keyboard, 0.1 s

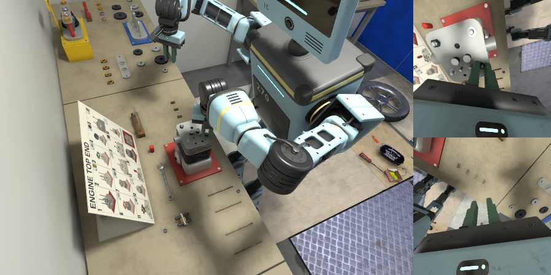R -97 638 863, 1 100 0, -93 1 37, 21. L 60 708 538, 0 100 0, 100 0 -8, 12. Base. Camera 920, 7 81 59, 100 -8 0

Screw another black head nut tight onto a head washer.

L> e10 x12
